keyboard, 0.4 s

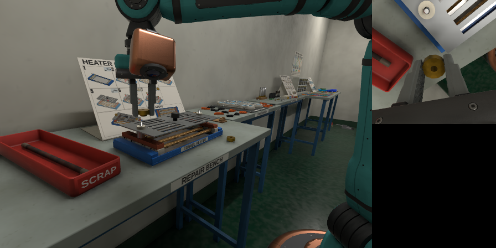R -98 83 434, 0 100 0, 92 0 40, 27. Camera 217, 1 25 97, 100 -3 0

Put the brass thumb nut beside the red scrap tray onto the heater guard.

> a14 r8 w41 q20 x27
